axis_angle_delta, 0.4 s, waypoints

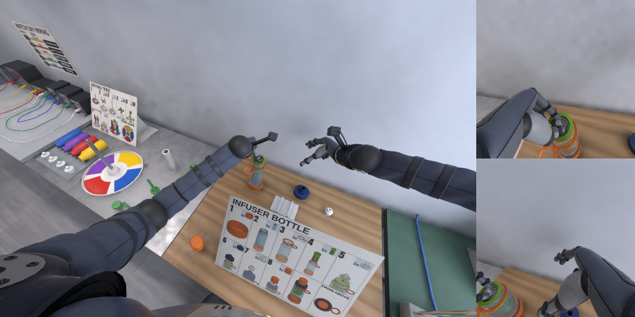R 621 -149 261, 16 59 -79, 96 -28 -1, 91, tips 15 -6 125, 23 100 125, 6 101 125, -10 40 66, -22 39 59. L 624 31 204, 14 -37 -92, -95 -30 -2, 3, tips 15 -33 125, 16 -57 126, 7 -45 63, -10 -42 56, -22 -42 50. Base. Camera 126 15 752, 65 13 -75, 20 -98 0

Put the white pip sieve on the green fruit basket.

right position: -0.4 -2.2 -7.0; rotation: -0.90 0.34 -0.25 14.7; gripper: 8.0; thumb: 0.0 0.5 0.1; index: 0.0 -0.3 0.1; middle: 0.0 -0.3 0.0; ring: 0.0 0.0 -0.1; little: 0.0 0.0 0.0
left position: -0.3 1.3 2.4; rotation: -0.02 0.07 -1.00 0.9; gripper: 1.8; thumb: 0.0 1.0 0.0; index: -0.1 -1.2 -0.1; middle: 0.0 0.1 0.4; ring: 0.0 0.1 0.4; little: 0.0 0.2 0.3
base: 0.0 0.0 0.0
